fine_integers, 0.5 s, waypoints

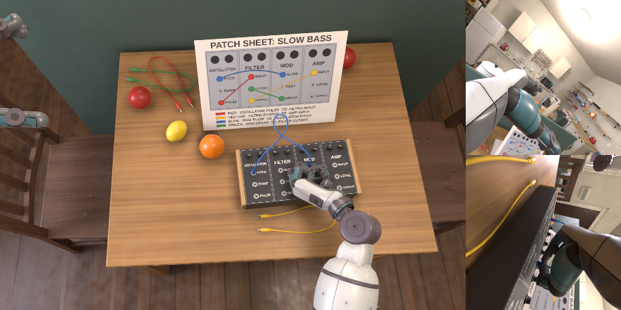R 963 -209 85, 87 29 -40, -32 95 0, 0, tips 25 44 134, 27 67 136, 9 56 79. L 677 206 702, 70 -70 -16, -71 -69 -13, 119, tips 21 13 152, 30 -130 154, 6 -130 154. Base. Camera 535 -169 1154, 32 15 -94, 42 -91 0
96349,-20881,8499,-3193,19632,2058,0,2522,4360,13354,2746,6712,13622,893,5643,7859,67716,20585,70177,18987,-9380,17132,11900,2137,1350,15194,2994,-12957,15361,578,-13007,15449,0,0,0

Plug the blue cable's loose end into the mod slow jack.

96320,-21138,6980,-3218,19704,2041,0,2715,6581,12043,3256,4614,12074,896,5596,7819,67891,20495,70110,19000,-9382,17118,11900,2133,1348,15195,2994,-12955,15362,578,-13005,15450,-4,10,-6
